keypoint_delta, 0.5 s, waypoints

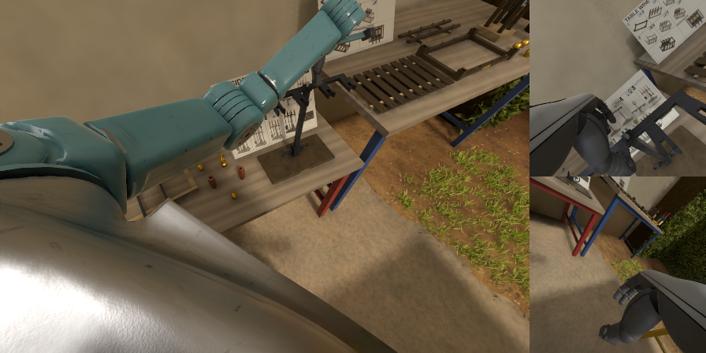R 375 687 -260, 0 100 0, 55 1 84, 50, tips 15 14 125, 21 80 125, 4 79 125. L 125 389 564, 7 100 -1, 42 -4 -91, 27, tips 17 -18 106, 16 -76 108, 6 -44 74. Base. Head 33 59. Camera 1377, 0 85 52, 100 0 0

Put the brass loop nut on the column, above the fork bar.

R500500500498500497503499505t500500500i500500500m500500500 L500482500502499496498500504t500500500i500499502m500500500 B500500500
